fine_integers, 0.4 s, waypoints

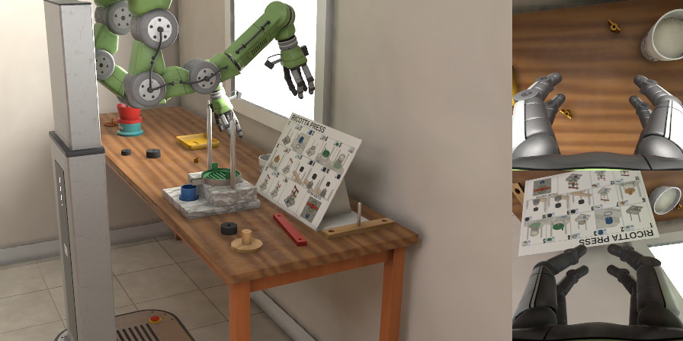R 563 -201 1134, 34 0 -94, 11 99 4, 29, tips 18 -23 146, 18 22 147, -18 22 146, -18 -23 147. L 514 258 904, 34 4 -94, -8 -99 -8, 105, tips 18 61 146, 18 -61 147, -18 -61 147, -18 61 146. Base. Camera -516 -2067 1540, 42 86 -30, 90 -44 0
56269,-20100,113445,1620,27908,295,2926,1842,-2279,14640,1842,2246,14652,-1842,2235,14648,-1842,-2278,14652,51404,25789,90386,-30325,1421,-5258,10520,1831,6062,14637,1842,-6058,14706,-1842,-6105,14685,-1842,6100,14634,0,0,0

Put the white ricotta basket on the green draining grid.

56367,-20108,113407,1619,27914,296,2936,1842,-2245,14559,1842,2280,14661,-1842,2269,14657,-1842,-2311,14660,57773,12242,88871,-30979,2968,-5479,10559,1831,6068,14633,1842,-6090,14699,-1842,-6140,14678,-1842,6049,14680,2,0,1
